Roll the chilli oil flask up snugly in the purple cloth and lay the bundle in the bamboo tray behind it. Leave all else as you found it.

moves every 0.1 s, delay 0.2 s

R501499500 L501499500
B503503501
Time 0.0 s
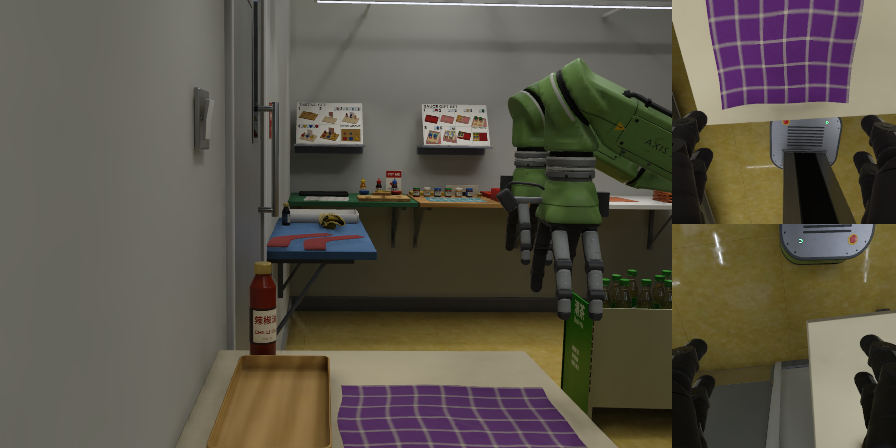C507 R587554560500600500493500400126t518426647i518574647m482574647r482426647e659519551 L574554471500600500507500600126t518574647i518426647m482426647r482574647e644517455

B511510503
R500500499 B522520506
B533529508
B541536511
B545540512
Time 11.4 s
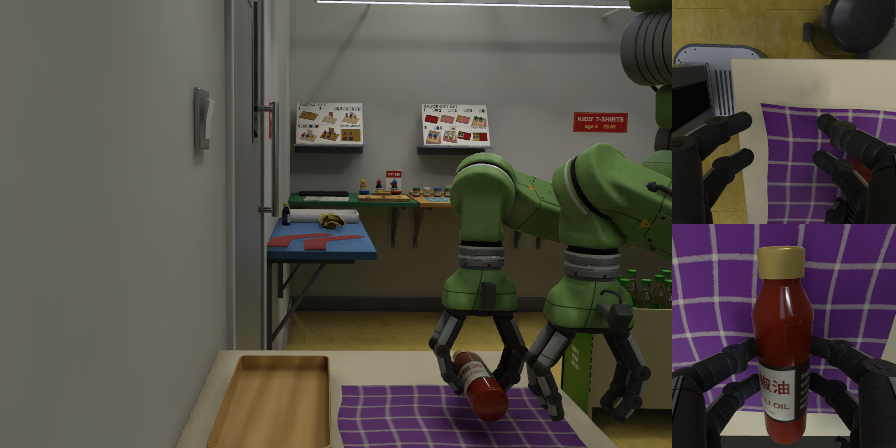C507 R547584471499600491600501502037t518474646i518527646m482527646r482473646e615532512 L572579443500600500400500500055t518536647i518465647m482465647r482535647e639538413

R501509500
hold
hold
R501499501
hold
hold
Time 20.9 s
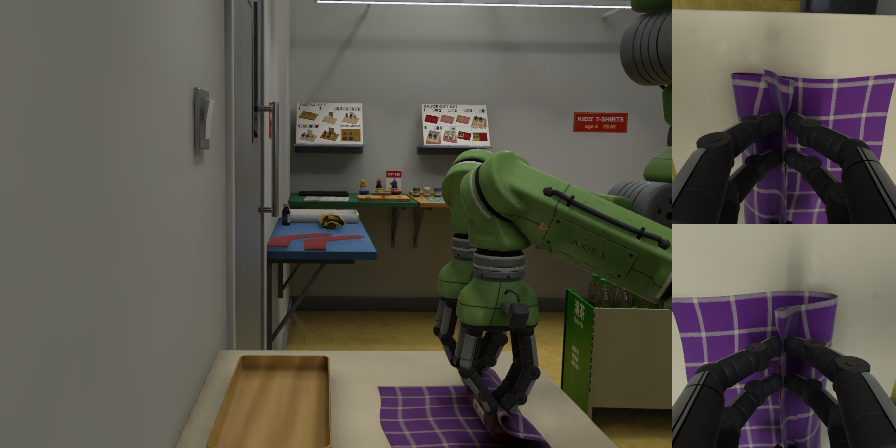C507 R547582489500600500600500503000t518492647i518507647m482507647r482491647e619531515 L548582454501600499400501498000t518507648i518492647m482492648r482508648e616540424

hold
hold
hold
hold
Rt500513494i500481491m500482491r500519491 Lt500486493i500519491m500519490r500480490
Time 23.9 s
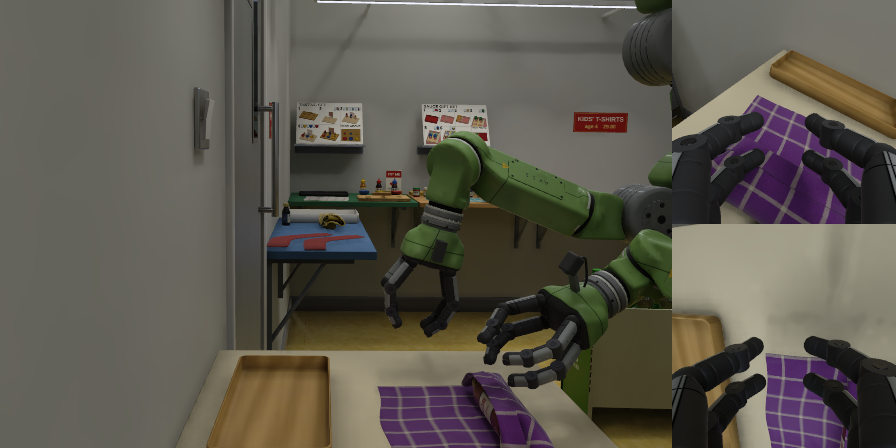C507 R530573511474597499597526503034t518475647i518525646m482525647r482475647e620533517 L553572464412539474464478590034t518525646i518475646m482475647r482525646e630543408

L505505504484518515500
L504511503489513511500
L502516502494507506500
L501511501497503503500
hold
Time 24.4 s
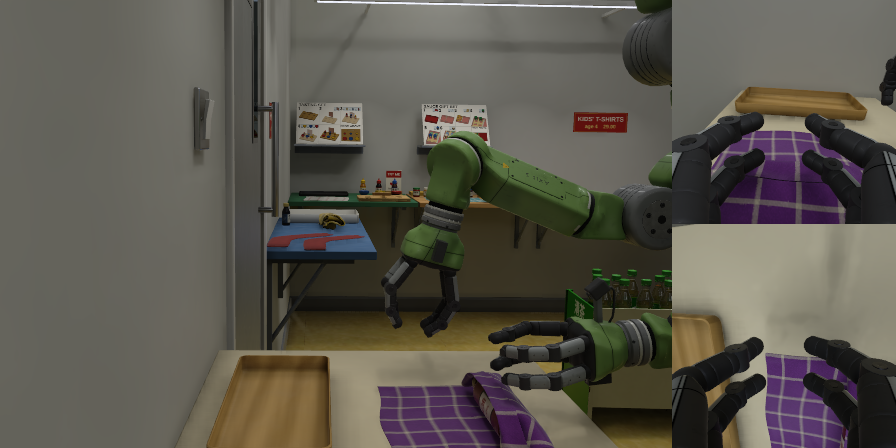C507 R530573511474597499597526503034t518475647i518525646m482525647r482475647e620533517 L555574467401510496496498600034t518525646i518475646m482475647r482525646e630544398

hold
hold
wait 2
R500499499
hold
hold
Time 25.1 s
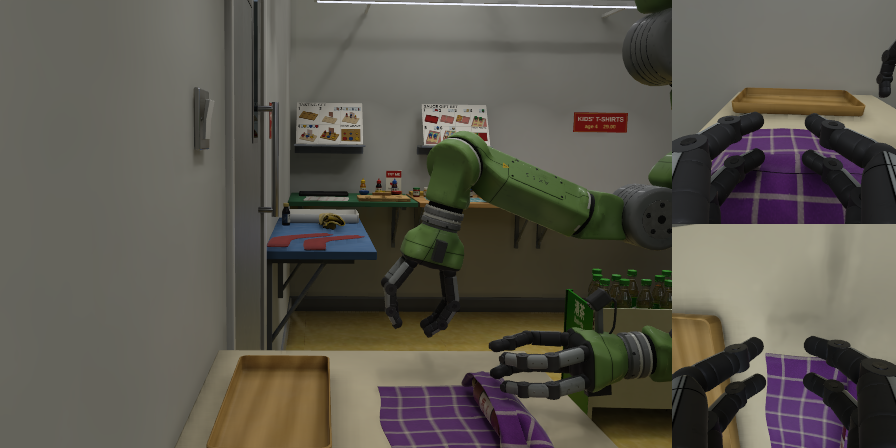C507 R530573511474597499597526503034t518475647i518525646m482525647r482475647e620533517 L555576468400508497497500600034t518525646i518475646m482475647r482525646e630544398

L502501500
L507505501
L510509501
L501508500
L487505499
L475502499
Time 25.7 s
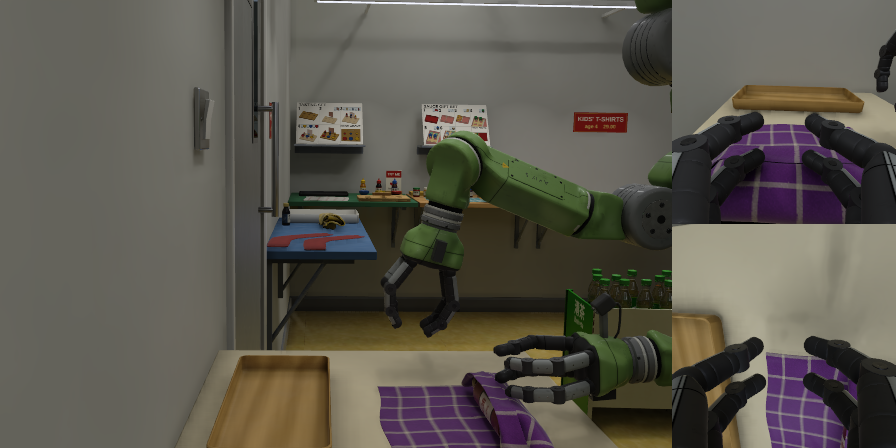C507 R530573511474597499597526503034t518475647i518525646m482525647r482475647e620533517 L557578468400509497497500600034t518525646i518475646m482475647r482525646e629545399

L468503498
L465504498
L464504498
L464504497r500501500
L465504497
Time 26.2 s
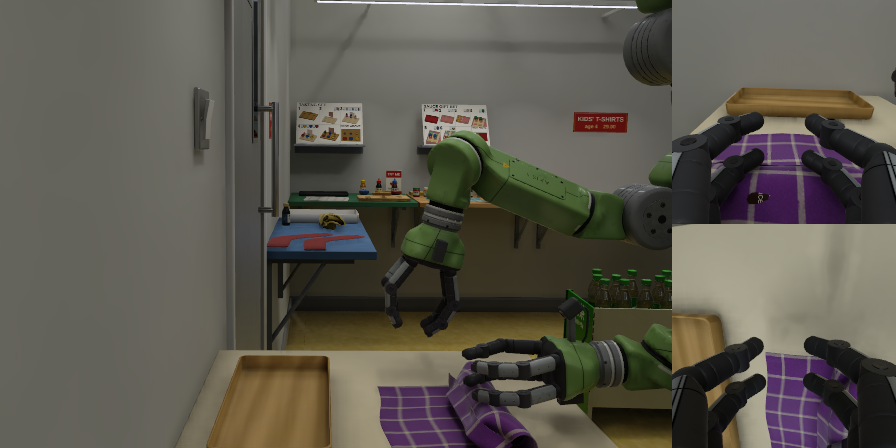C507 R530573511474597499597526503034t518475647i518525646m482525647r482475647e620533517 L545579468400508497497500600034t518525646i518475646m482474647r482524646e632546403

L465504497m500501499
L465504498
L465504497
L465504497
L468504497
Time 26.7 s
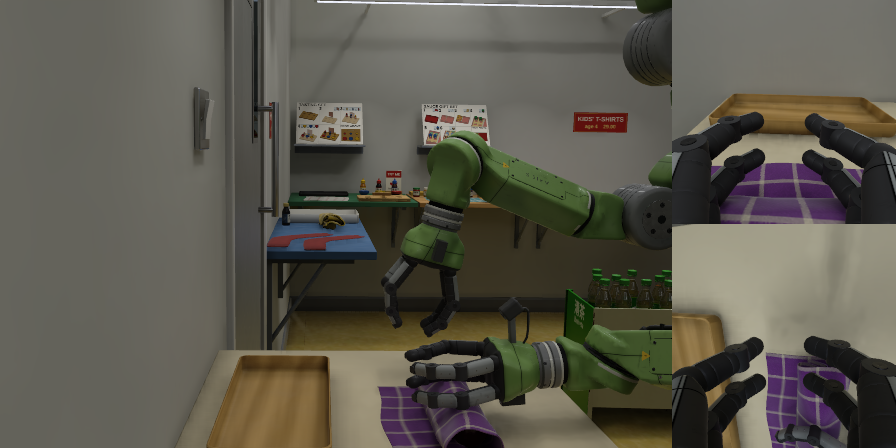C507 R530573511474597499597526503034t518475647i518525646m482525647r482475647e620533517 L526580467400509497497500600034t518525646i518475646m482475646r482525646e632547412

L475502498
L486496498m500500501r500500501
L498489499500500501500
L513485500
L527487500r500499499
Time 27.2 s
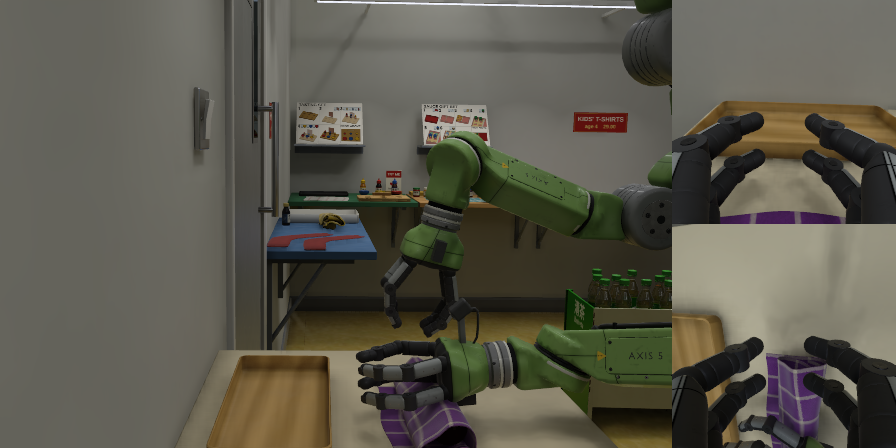C507 R530573511475597499597526503034t518475647i518525646m482525647r482475647e620533517 L511580467401510497497500600034t518525646i518475646m482475646r482525647e627548419

L542494501
L549499502
L543502501
L532502500
L517501500
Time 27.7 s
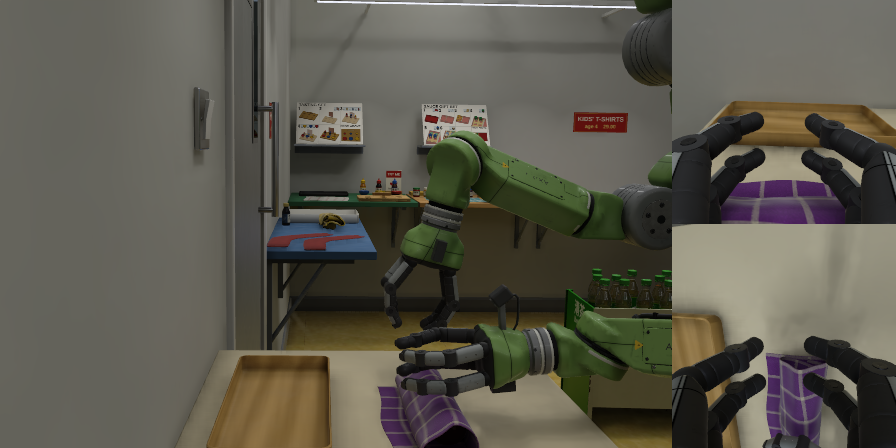C507 R530573511474597499597526503034t518475647i518525646m482525647r482475647e620533517 L527576467400509497497500600034t518525646i518475646m482475647r482524646e633546410

hold
hold
R497500495502493499500t500497500i500502501m500502500r500498500 L502500501
R492500490503485498500t500492500i500508501m500508500r500492500 L504500501
R489501485504479497500t500487500i500513500m500513500r500487500 L504500500
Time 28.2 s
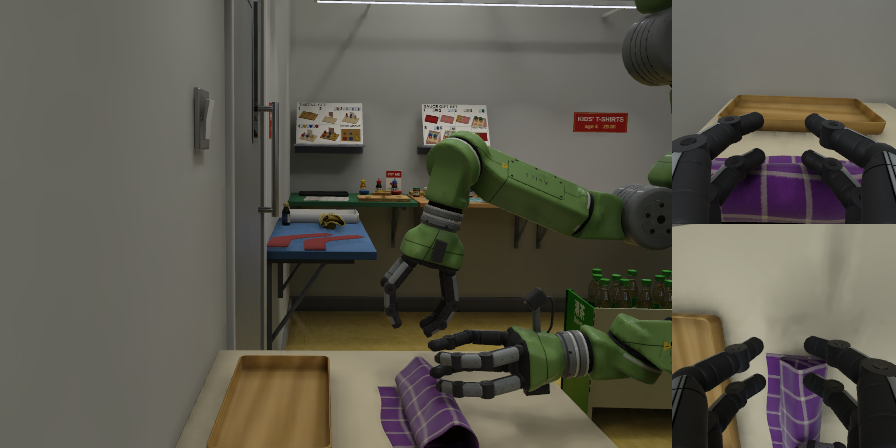C507 R530573511475597499597526503034t518475647i518525646m482525647r482475647e620533517 L535576467400509497497500600034t518525646i518475646m482475647r482524646e634546406

R487501484504476497500t500484500i500517500m500517500r500483500 L504500500
R486501483505474497500t500483500i500518500m500518500r500482500 L505499500
R487501482505474497500t500483500i500518500m500518500r500482500 L506499500
R488501482504475496500t500487500i500514500m500514500r500486500 L507500500
R488501482504475496500t500492499i500508499 L507500500
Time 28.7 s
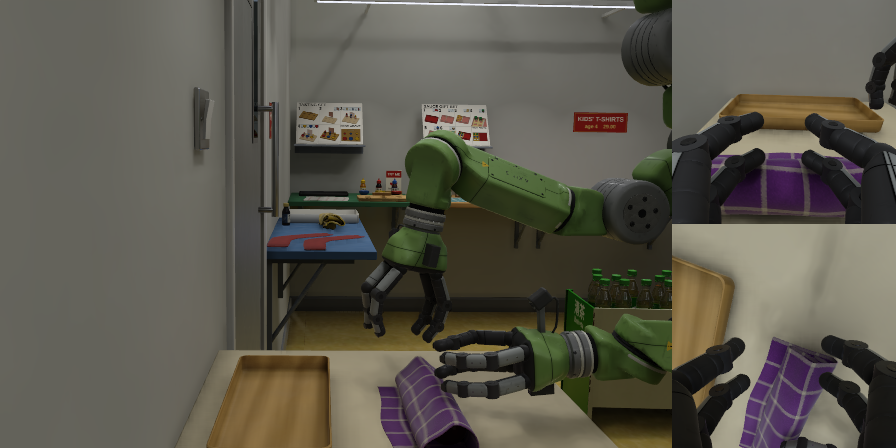C507 R524574504481598498589519541071t518456647i518543647m482543647r482457647e610530516 L537576467400509497497500600034t518525646i518475646m482475647r482524646e634545405

R489503480504474497500 L507499500
R491505478504474497500 L507499500
R492506477503475497500i500501500 L507499500
R494507476502475497500 L507500500
R496510473502475497500 L506500501
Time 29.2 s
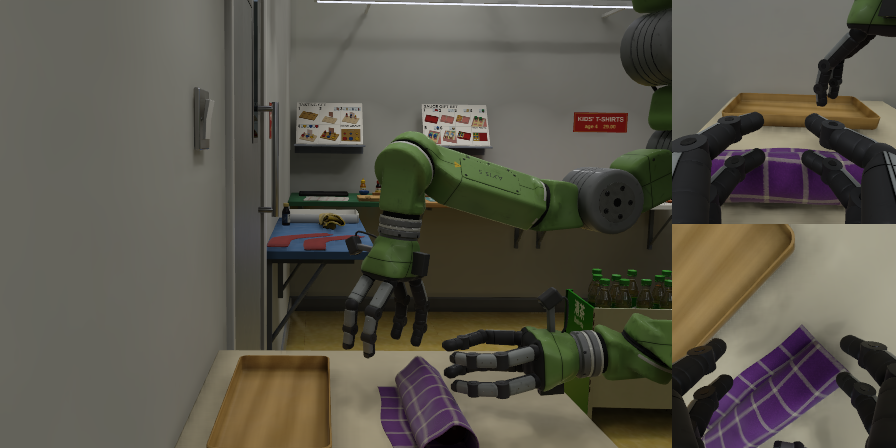C507 R517576494489599499562508578097t518443646i518556647m482556647r482444647e598526511 L540576467400509497497500600034t518525646i518475646m482475647r482525646e634545403

R498511471502475497500 L506500501
R500513469502475496500 L505499500
R500513470501476496500 L504499500
R500511475500480497500 L503499500
R501507482500485498500 L503500501
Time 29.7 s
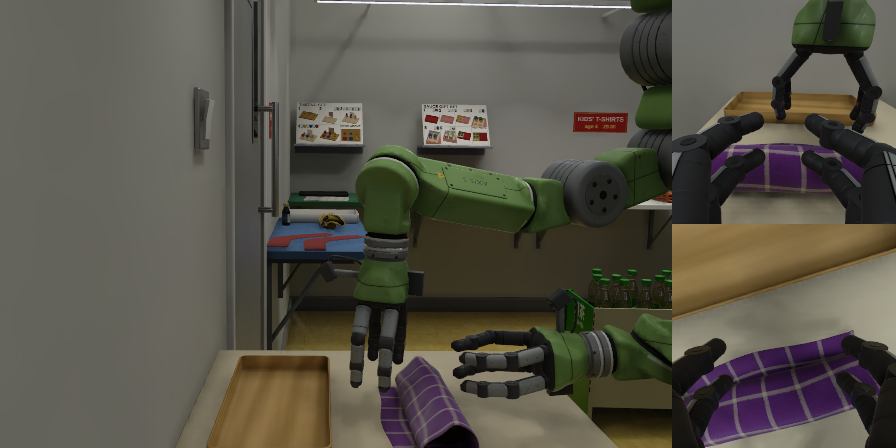C507 R515582479497600500520501598098t518443646i518557647m482557647r482443647e590523505 L543576467400509497497500600034t518525646i518475646m482475647r482525646e633545402

R501503491500492500500
hold
L501499500
hold
hold
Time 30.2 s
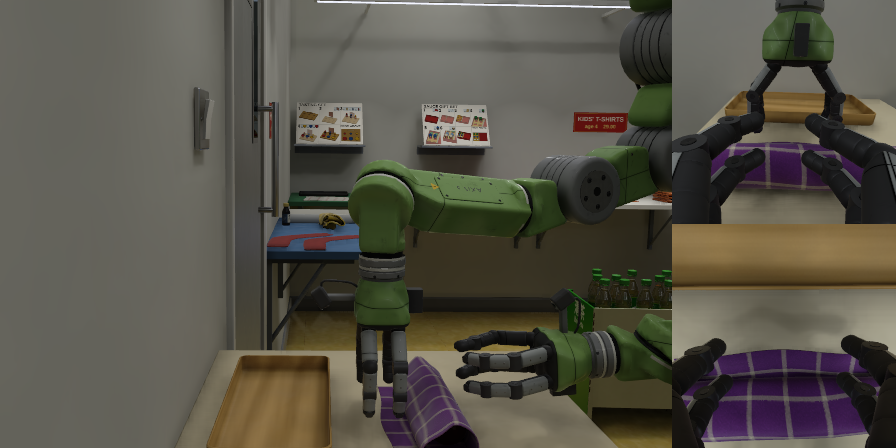C507 R515585471500600501497499600098t518443646i518557647m482557647r482443647e586521501 L544576467400509497497500600034t518525646i518475646m482475647r482525646e633545402

hold
R501507500
R502514500
R504516501
R505512501499501500500
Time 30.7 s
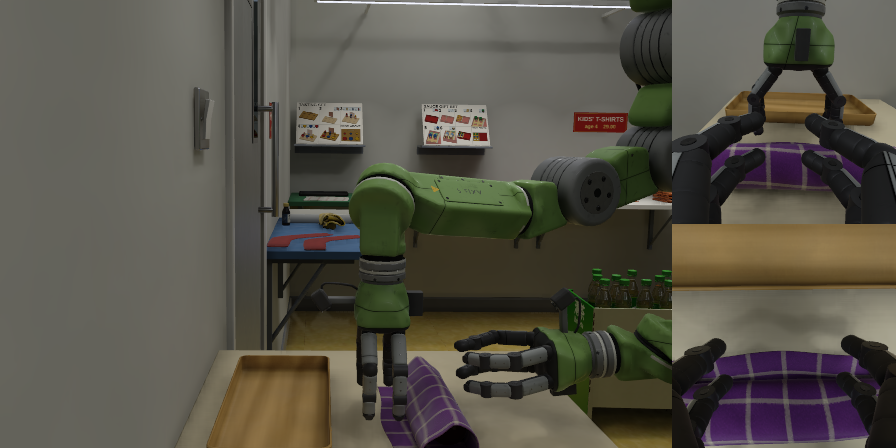C507 R515587471500600500497500600098t518443646i518557647m482557647r482443647e586522501 L544576467400509497497500600034t518525646i518475646m482475647r482525646e633545402

R509507501
R512500501500500500500
R513495500
R511492500
R508489501
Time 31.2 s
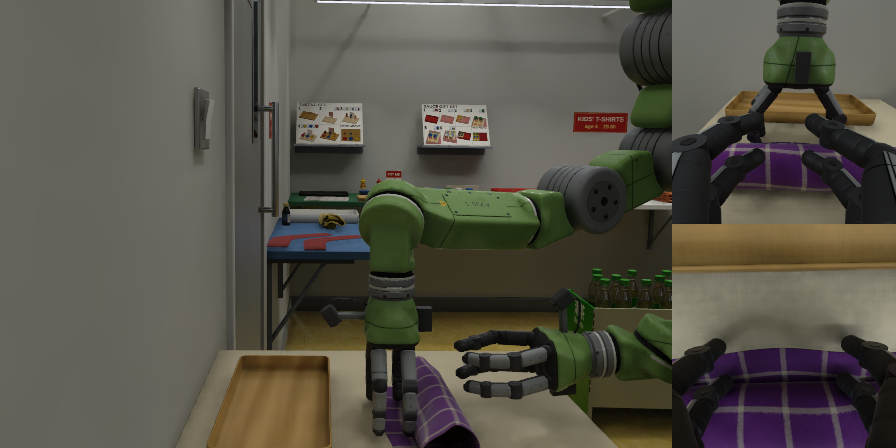C507 R519591471500600500498500600098t518443646i518557647m482557647r482443647e589525502 L544576467400509497497500600034t518525646i518475646m482475647r482525646e633545402

R506487501
R506487501
R507488501
R508488500
R510489500
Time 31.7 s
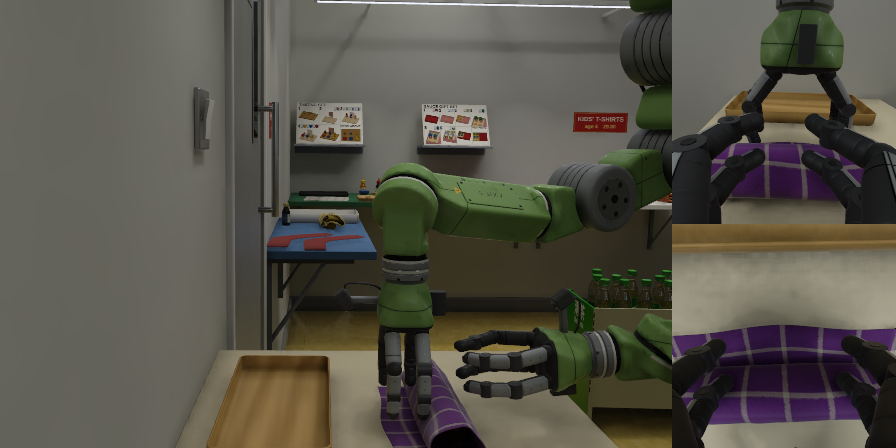C507 R522586471500600500498500600098t518443646i518557647m482557647r482443647e593524503 L544576467400509497497500600034t518525646i518475646m482475647r482525646e633545402

R508486500
R504482501500501500500
R501480504499504500500
R500481509499509501500
R501487516498517502500
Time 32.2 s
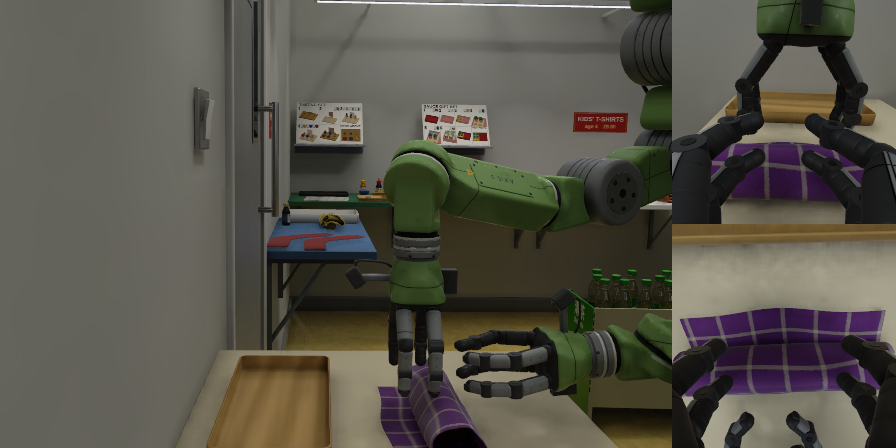C507 R526578471500600500499500600098t518443646i518557647m482557647r482443647e596522504 L544576467400509497497500600034t518525646i518475646m482475647r482525646e633545402

R503495523497525502500
R504498527496529503500
R504499529496531504500
R505500529496531504500
R505500529496531504500
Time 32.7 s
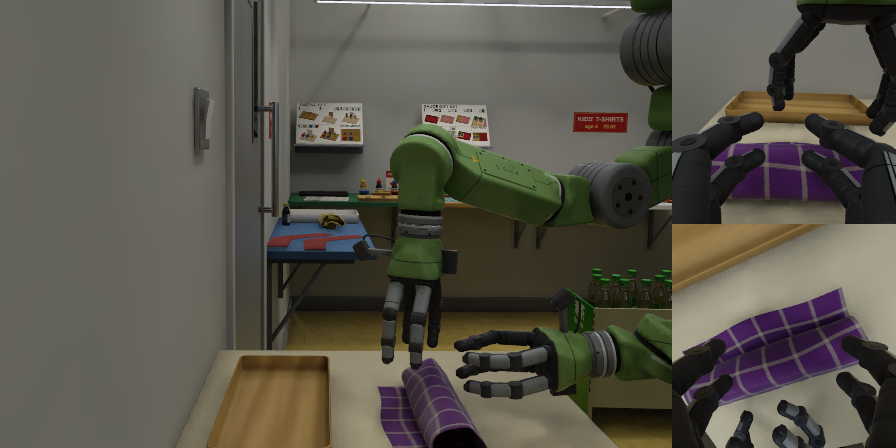C507 R526573482494600495538507592098t518443646i518557647m482557647r482443647e601524509 L544576467400509497497500600034t518525646i518475646m482475647r482525646e633545402

R504499528496531503500e518507510 L497499500
R504499527497531503500e517504509 L493499500
R504500528497531504500 L490499500
R504500528496531504500 L488499499
R505499527496531504500 L487499499
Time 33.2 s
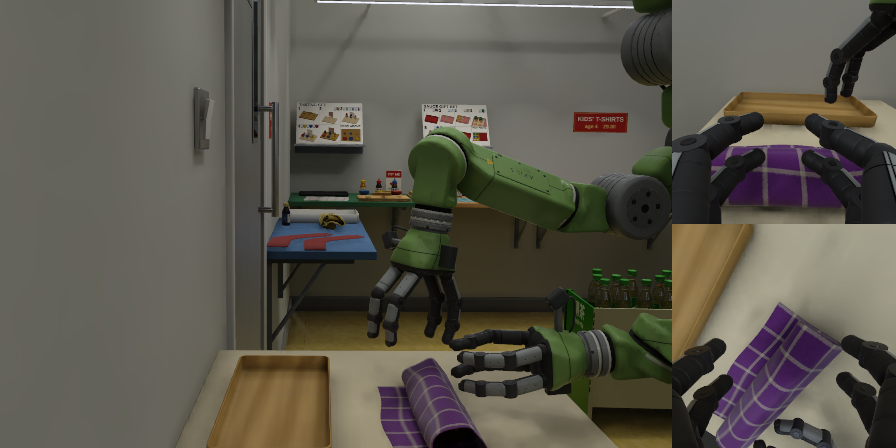C507 R528573497484598494581517556098t518443646i518557647m482557647r482443647e611528515 L541576467400509497497500600034t518525646i518475646m482475647r482525646e633545402

R504499526497529503500 L488499500500501500500
R504500521498524502500 L491499500
R503500515498518502500 L493499499
R502500508499510502500
R501499503
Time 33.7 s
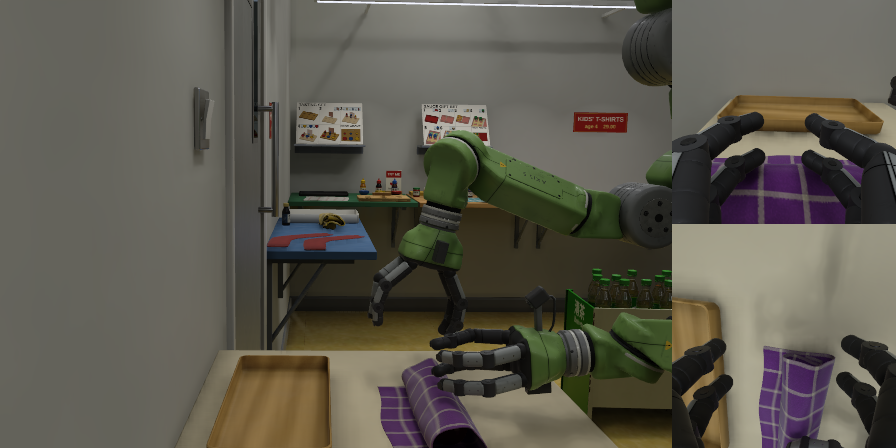C507 R530573510476597498597525509098t518443646i518557647m482557647r482443647e619532517 L535576467400509498498500600034t518525646i518475646m482475647r482525646e634546405

L501499500
hold
Rt500504500i500497500m500499499r500502499 L501500500
Rt500509500i500492500m500493499r500507499 L501506499500499500500
Rt500512500i500488500m500489500r500512500 L500512497
Ri500488500m500487500r500512500 L491510497500499501500
